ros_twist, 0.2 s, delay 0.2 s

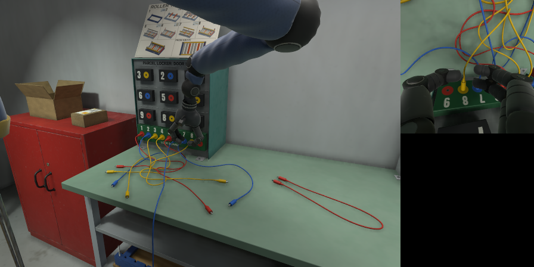R 821 -138 97, 16 20 -97, -6 98 20, 22, tips 0 -23 159, 15 22 160, -15 21 160. Base. Camera -42 -608 464, 86 40 -31, 42 -91 1

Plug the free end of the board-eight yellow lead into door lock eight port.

twist: {linear: {x: -0.109, y: 0.023, z: 0.008}, angular: {x: -0.29, y: -0.17, z: 1.34}}
gripper: {position: 0.021}
thumb: {thumb_x: 0.000, thumb_y: 0.000, thumb_z: 0.000}
index: {index_x: 0.000, index_y: 0.000, index_z: 0.000}
middle: {middle_x: 0.000, middle_y: 0.000, middle_z: 0.000}
cmd_vel: {linear: {x: 0.000, y: 0.000}, angular: {z: 0.00}}
